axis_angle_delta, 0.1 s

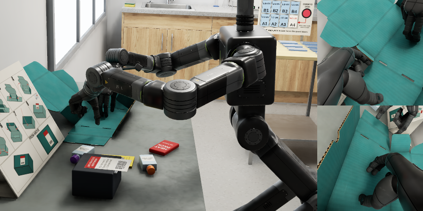R 513 -27 867, 0 1 -100, 34 94 1, 53, tips 15 12 124, 24 80 125, 6 81 125, -10 40 66, -21 39 60. L 564 172 906, -10 -17 -98, -80 60 -2, 49, tips 15 -2 124, 17 -89 125, 6 -44 75, -10 -40 66, -21 -39 60. Base. Camera 331 1828 1490, -1 -95 -30, -100 -1 4

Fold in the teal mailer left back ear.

right position: -0.2 0.1 -1.4; rotation: -0.78 0.54 0.33 1.1; gripper: 5.4; thumb: -0.3 0.5 0.0; index: 0.1 0.8 0.0; middle: 0.1 0.4 0.1; ring: 0.0 0.0 0.1; little: 0.0 0.0 0.1
left position: -0.8 -4.1 -0.2; rotation: 0.03 0.13 -0.99 2.6; gripper: 5.0; thumb: 0.1 0.1 0.0; index: -0.1 -0.2 0.0; middle: 0.0 0.0 0.0; ring: 0.0 0.0 0.0; little: 0.1 0.0 0.0
base: 0.0 0.0 0.0
